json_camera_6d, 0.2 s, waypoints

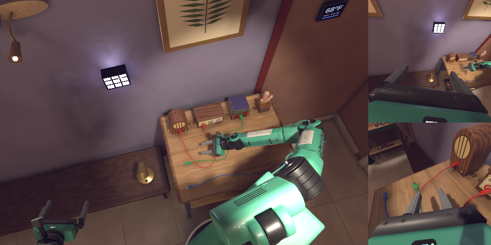R 110 145 1582, -80 23 55, 6 -89 46, 44. L -382 272 932, -1 -52 85, 100 2 3, 110. Base. Camera 2381, -5 -45 -89
{"right": {"position": [0.110, 0.145, 1.582], "rotation": [-0.594, -0.398, -0.699, 0.059, -0.888, 0.456], "gripper": 0.044}, "left": {"position": [-0.382, 0.272, 0.932], "rotation": [0.033, -0.854, -0.519, 0.999, 0.021, 0.028], "gripper": 0.110}, "base": [0.000, 0.000, 0.000]}

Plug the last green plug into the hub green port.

{"right": {"position": [0.080, 0.169, 1.579], "rotation": [-0.615, -0.304, -0.727, -0.107, -0.882, 0.459], "gripper": 0.044}, "left": {"position": [-0.382, 0.272, 0.932], "rotation": [0.034, -0.854, -0.519, 0.999, 0.022, 0.028], "gripper": 0.110}, "base": [0.000, 0.000, 0.000]}
